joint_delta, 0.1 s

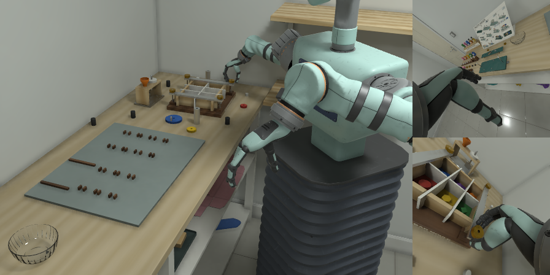R joints -45 35 71 80 89 -73 3, -55 -759 91, -1 3 -100, 55 -83 -2, 31, tips 11 16 104, 20 61 105, 6 59 105. L joints 72 88 -44 113 108 -93 73, 483 315 361, 0 0 -100, -100 0 0, 81, tips 13 10 103, 18 -89 104, 3 -90 105. Torso joints 294. Base. Camera 877 921 828, -38 -79 -48, -91 42 2

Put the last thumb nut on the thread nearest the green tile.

R519555524362697392199501t500500500i500500500m499499499 L502500500500501498500500 B500500500
